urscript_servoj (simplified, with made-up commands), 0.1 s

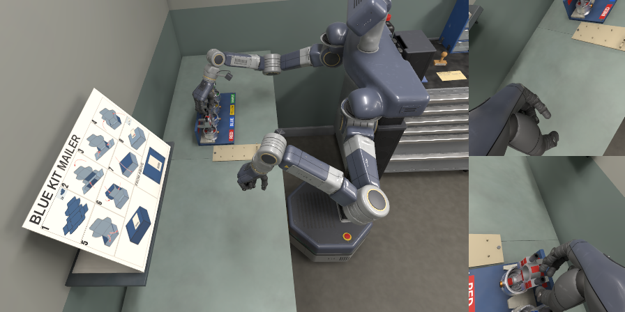R joints 21 70 -46 60 63 -79 -24, 646 -112 165, 0 0 -100, 67 74 0, 22, tips 15 29 124, 24 66 125, 7 66 125, -10 40 66, -21 39 59. L joints 78 87 -63 96 92 -96 -7, 419 373 241, -24 11 -96, -88 40 26, 12, tips 15 -27 124, 15 -65 125, 7 -43 74, -10 -40 66, -22 -39 60. Torso joints 591. Base. Camera 408 928 1074, 9 -64 -77, -100 -3 -9
right: servoj([0.3653, 1.2157, -0.8048, 1.0520, 1.0989, -1.3867, -0.4251])
right: rq_move(196)
right: set_thumb([0.015, 0.029, 0.124])
right: set_index([0.024, 0.066, 0.125])
right: set_middle([0.007, 0.066, 0.125])
right: set_ring([-0.010, 0.040, 0.066])
right: set_little([-0.021, 0.039, 0.059])
left: servoj([1.3664, 1.5115, -1.0969, 1.6827, 1.6109, -1.6691, -0.1150])
left: rq_move(223)
left: set_thumb([0.015, -0.027, 0.124])
left: set_index([0.015, -0.065, 0.125])
left: set_middle([0.007, -0.043, 0.074])
left: set_ring([-0.010, -0.040, 0.066])
left: set_little([-0.022, -0.039, 0.060])
set_torso([0.591])
set_base([0.000, 0.000, 0.0000])

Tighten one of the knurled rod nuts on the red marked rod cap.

right: servoj([0.3667, 1.1988, -0.8079, 1.0557, 1.0913, -1.3731, -0.4279])
left: rq_move(224)
left: set_index([0.015, -0.066, 0.125])
left: set_middle([0.006, -0.043, 0.074])
left: set_little([-0.021, -0.039, 0.060])
